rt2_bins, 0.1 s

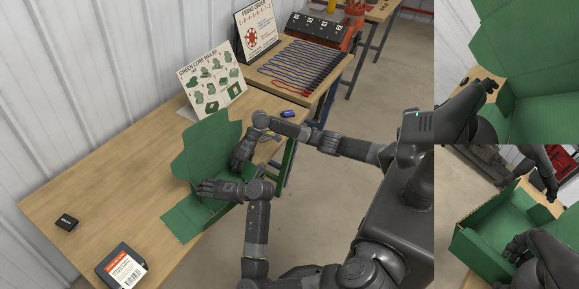R 559 -102 844, 1 -1 -100, 6 100 -1, 40, tips 15 20 125, 21 76 125, 4 74 126, -12 71 122, -28 71 109. L 540 90 877, 29 -8 -95, -91 -32 -25, 96, tips 15 36 107, 21 -130 107, 4 -130 108, -13 -131 104, -30 -124 85. Base. Camera 152 605 1796, 43 -56 -71, -79 -61 0

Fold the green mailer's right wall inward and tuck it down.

0 128 128 128 128 128 128 154 128 128 128 128 128 128 128 128 128 128 128 128 128 128 128 131 128 132 125 139 126 0 128 128 128 128 128 128 128 128 128 128 128 128 128 128 128 128 128 128
